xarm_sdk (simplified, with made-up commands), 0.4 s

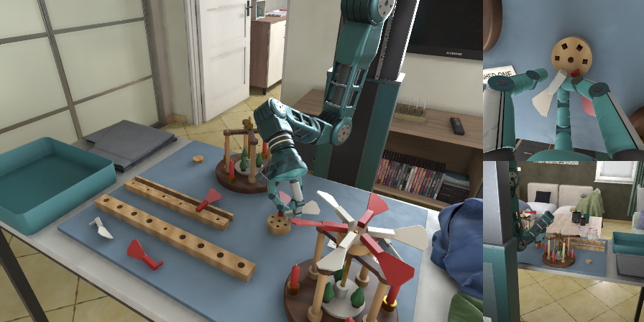R 420 -28 54, 10 23 -97, -66 -71 -24, 14, tips 0 -34 152, 5 3 150, -5 3 150. Base. Camera 1016 177 566, -74 -43 -52, -51 86 1
arm.set_servo_cartesian([419.9, -27.8, 53.6, -166.3, 4.4, -41.9])
arm.set_gripper_position(78)
arm.move_thumb(0.0, -34.5, 152.4)
arm.move_index(4.6, 2.6, 150.2)
arm.move_middle(-4.8, 2.8, 150.1)
base.move(0.0, 0.0, 0.0)

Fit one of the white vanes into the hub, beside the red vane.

arm.set_servo_cartesian([419.0, -28.0, 59.6, -166.2, 4.3, -41.9])
arm.set_gripper_position(226)
arm.move_thumb(0.0, -29.8, 152.6)
arm.move_index(-19.4, -11.4, 130.2)
arm.move_middle(19.2, -11.2, 130.1)
base.move(0.1, 0.0, 0.0)
